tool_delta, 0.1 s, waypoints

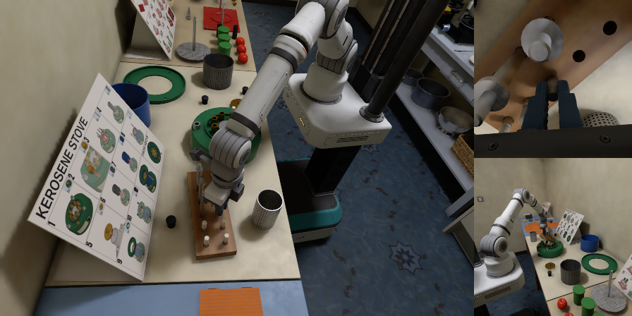R 45 667 433, 1 100 0, 48 0 88, 10. Base. Camera 722, 9 73 67, 99 -13 0

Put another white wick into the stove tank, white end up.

R501499481501501500490
